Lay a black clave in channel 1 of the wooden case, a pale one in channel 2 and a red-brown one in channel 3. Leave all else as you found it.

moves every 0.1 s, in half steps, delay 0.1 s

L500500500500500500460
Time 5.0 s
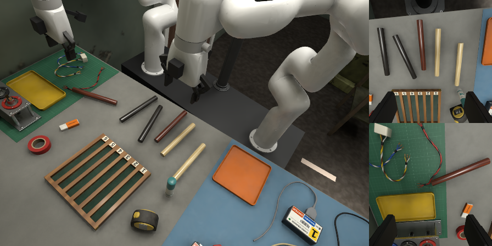C551 R415633418500600500578500438089e448578519 L513621373500600500578500438089e617564397

L493514505500496500460
L482536515500492500460
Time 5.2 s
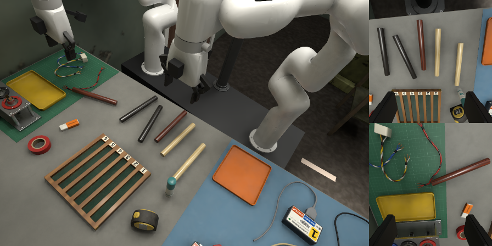C551 R415633418500600500578500438089e448578519 L513622373500600500579500439079e617564397

L470564527500486500466
L461582534500480500500
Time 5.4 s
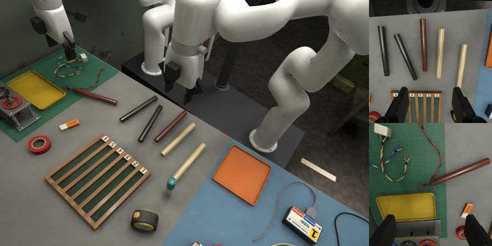C551 R415633418500600500578500438089e448578519 L511626375500600500581500441050e616564397

L455590539500478500500
L453594539500478500500
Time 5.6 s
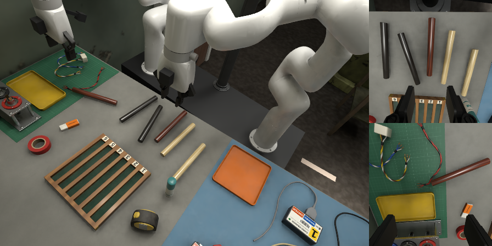C551 R415633418500600500578500438089e448578519 L505637379501600500586499449045e610564396

L453594539500478502500
L453594537500478502500
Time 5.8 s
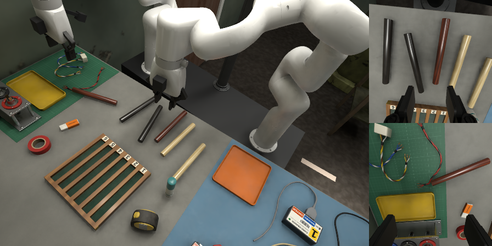C551 R415633418500600500578500438089e448578519 L501647383501600500590499456045e604565395

L461580534500480502500
L468562529498484502500
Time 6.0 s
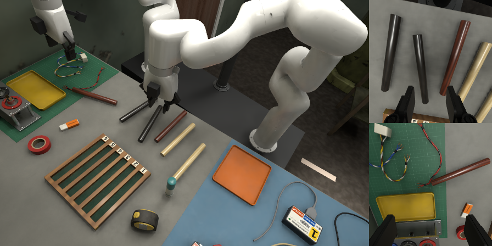C551 R414633418500600500578500438089e448578519 L496656387501600501593499463045e598566394

L480536515
L491516507500496502500
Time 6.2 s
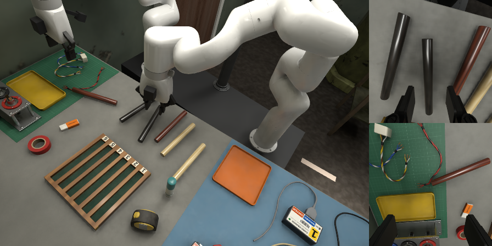C551 R415633418500600500578500438089e448578519 L494660389501600500594499466045e596567394

hold
hold
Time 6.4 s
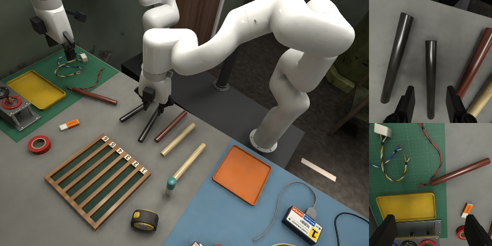C551 R415633418500600500578500438089e448578519 L494660389500600500594500467045e595567394

L500500498
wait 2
L499512496
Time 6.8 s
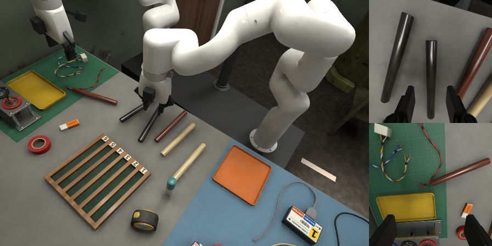C551 R415633418500600500578500438089e448578519 L494660389500600500594500467045e595567394

L498530490
L498548488
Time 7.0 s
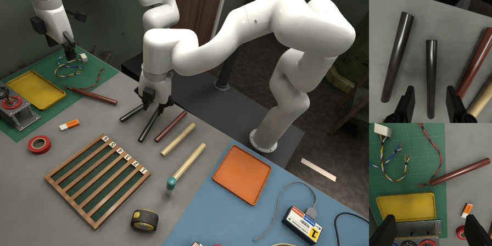C551 R415633418500600500578500438089e448578519 L494662389500600500594500467045e594567394

L498552490
L499544496
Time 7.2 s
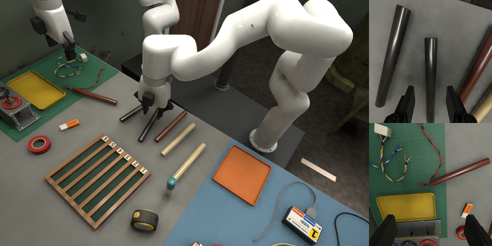C551 R415633418500600500578500438089e448578519 L493667387500600500594500467045e592568393

L500530498
L500516500
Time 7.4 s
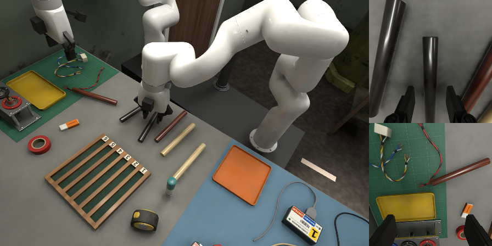C551 R415633418500600500578500438089e448578519 L493671387500600500594500467045e591568393

L500508500
hold
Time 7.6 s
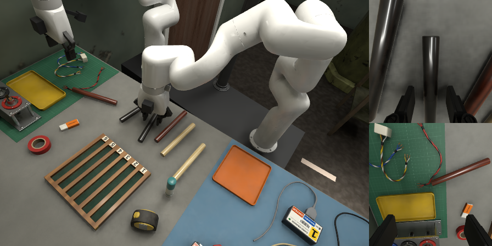C551 R415633418500600500578500438089e448578519 L493673387500600500594500467045e590568393

hold
hold
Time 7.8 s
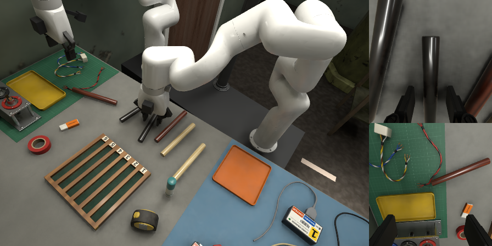C551 R415633418500600500578500438089e448578519 L493673387500600500594500467045e590568393

L500500502500500500468
hold
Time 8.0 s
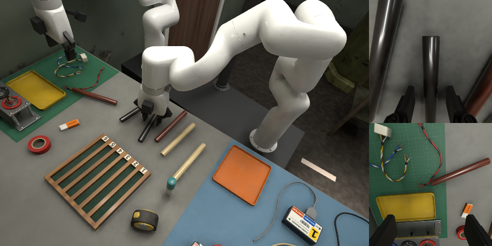C551 R415633418500600500578500438089e448578519 L493673387500600500594500467041e590568393

hold
L500500500
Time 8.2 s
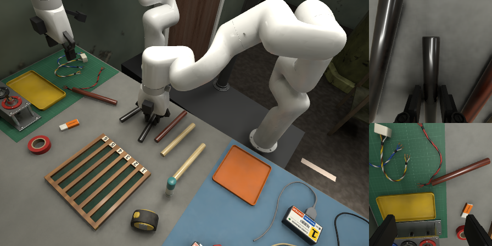C551 R415633418500600500578500438089e448578519 L493673387500600500594500467019e590568393

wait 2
L500494500
L500472498500500500490
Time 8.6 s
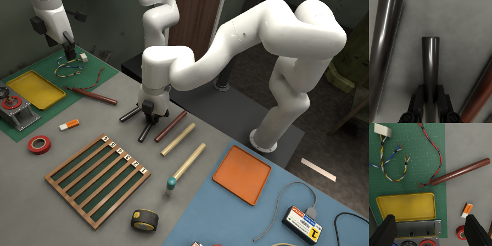C551 R415633418500600500578500438089e448578519 L493673387500600500594500467019e590568393

L497446492500502500500
L491432467500506500500
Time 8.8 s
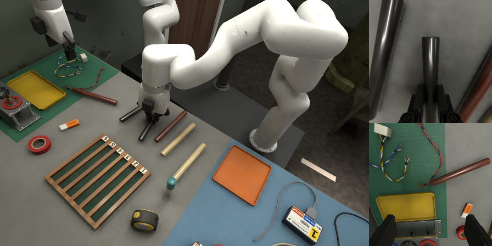C551 R415633418500600500578500438089e448578519 L493669387500600500594500467019e591568393

L487440439500510498500
L481460412500512500500
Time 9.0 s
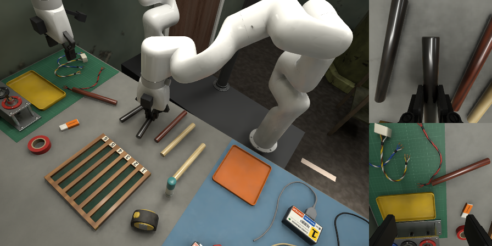C551 R414633418500600500578500438089e448578519 L492661381500600500593500463019e593567392

L477482400500512500500
L476500396500512498500
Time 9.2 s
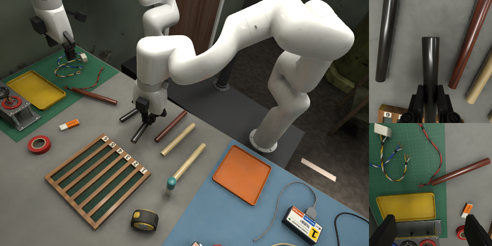C551 R415633418500600500578500438089e448578519 L490659371500600500591500459019e591568390

L474500395500512500500
L474498395500512500500
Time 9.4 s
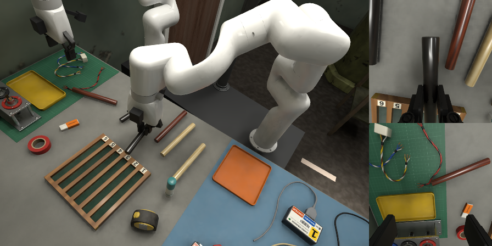C551 R415633418500600500578500438089e448578519 L487659360500600500589500455019e587570387

L476500394500512500500
L476500394500512500500
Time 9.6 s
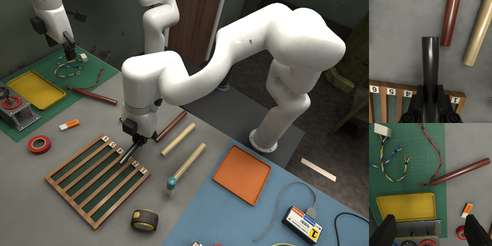C551 R415633418500600500578500438089e448578519 L485659349501600500587500451019e583573383

L476500394498514502500
L476502394498512502500
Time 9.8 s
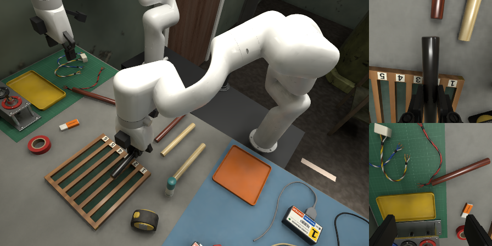C551 R415633418500600500578500438089e448578519 L482659339500600500585500447019e579576379

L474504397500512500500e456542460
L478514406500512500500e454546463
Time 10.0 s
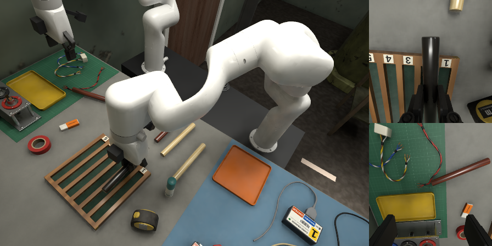C551 R415633418500600500578500438089e448578519 L480659330500600500583500444019e577578377

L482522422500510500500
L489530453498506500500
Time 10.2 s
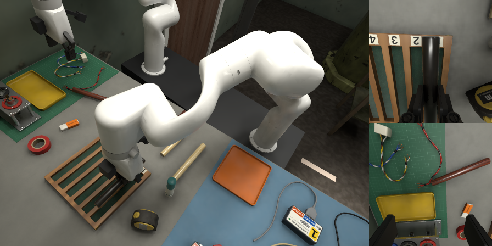C551 R415633418500600500578500438089e448578519 L478661321500600500581500441019e572583373

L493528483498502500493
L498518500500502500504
